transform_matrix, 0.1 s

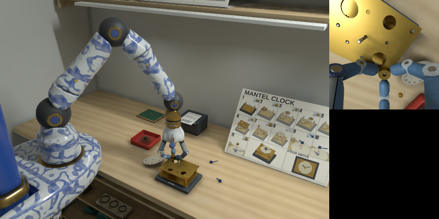R 372 -281 62, 0 -1 -100, 0 100 -1, 24, tips 0 -20 132, 17 10 133, -17 11 132. Base. Camera -446 -791 766, 74 50 -45, 56 -83 0
matrix: -1.000 0.002 -0.002 0.372 0.002 1.000 -0.010 -0.281 0.002 -0.010 -1.000 0.062; gripper: 0.024; thumb: 0.000 -0.020 0.132; index: 0.017 0.010 0.133; middle: -0.017 0.011 0.132
base: 0.000 0.000 0.000

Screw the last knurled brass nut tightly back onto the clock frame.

matrix: -1.000 0.024 -0.003 0.372 0.024 1.000 -0.010 -0.281 0.002 -0.010 -1.000 0.062; gripper: 0.019; thumb: 0.000 -0.016 0.132; index: 0.014 0.008 0.133; middle: -0.014 0.009 0.132
